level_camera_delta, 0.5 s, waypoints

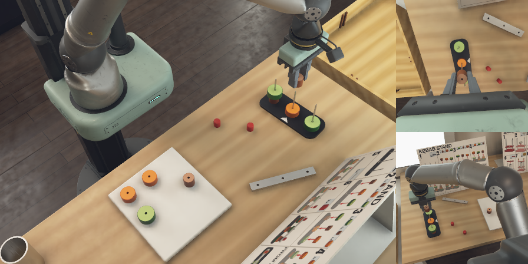R 183 818 724, 0 100 0, -76 0 -65, 25. Camera 1781, -5 81 58, 100 7 0

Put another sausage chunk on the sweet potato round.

R500551501500500500497
